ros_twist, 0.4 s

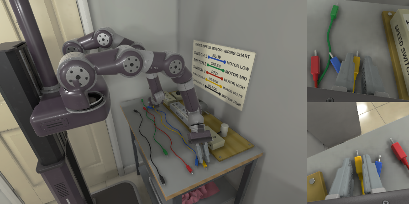R 467 -336 25, -17 -66 -73, -97 25 0, 20. L 462 216 29, 14 74 -66, 98 -18 1, 17. Base. Camera 97 -730 610, 31 82 -49, 92 -39 -6

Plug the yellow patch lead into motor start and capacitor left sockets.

right_twist: {linear: {x: -0.001, y: 0.001, z: -0.019}, angular: {x: 0.00, y: 0.00, z: 0.00}}
right_gripper: {position: 0.020}
left_twist: {linear: {x: 0.004, y: 0.000, z: -0.017}, angular: {x: 0.00, y: 0.00, z: 0.00}}
left_gripper: {position: 0.017}
cmd_vel: {linear: {x: 0.000, y: 0.000}, angular: {z: 0.000}}
